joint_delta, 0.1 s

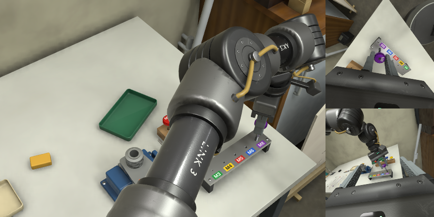R joints 19 41 -17 118 -37 -1 -113, 543 -163 228, 56 83 -7, 80 -56 -21, 110. L joints 96 -15 -131 45 -62 34 47, 630 4 102, 0 0 -100, -95 32 0, 29. Torso joints 744. Camera -6 208 856, 66 2 -75, 5 -100 1

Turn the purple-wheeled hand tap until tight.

R501500500501500500501500 L509501483517521509192495
